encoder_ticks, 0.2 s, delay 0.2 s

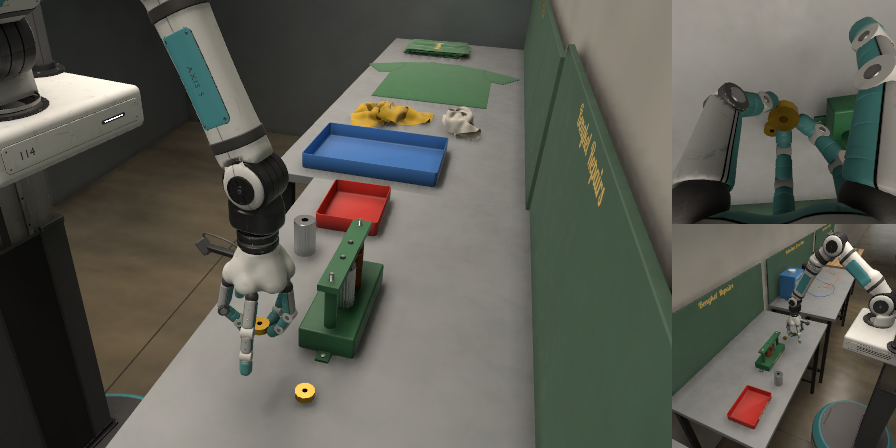R joints 1 44 110 0 26 -36, 545 -9 97, -1 0 -100, 82 57 -1, 25, tips 0 -23 146, 89 -29 145, 12 16 146, -11 15 146, -89 -29 145. Torso joints 855. Base. Camera 909 -592 676, -33 80 -50, 92 40 3
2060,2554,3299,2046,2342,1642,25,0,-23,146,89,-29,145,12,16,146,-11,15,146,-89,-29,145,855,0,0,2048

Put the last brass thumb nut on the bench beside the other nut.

2081,2670,3252,2046,2272,1916,11,-1,-11,140,90,-29,145,4,4,139,-7,9,143,-89,-29,145,855,0,0,2048
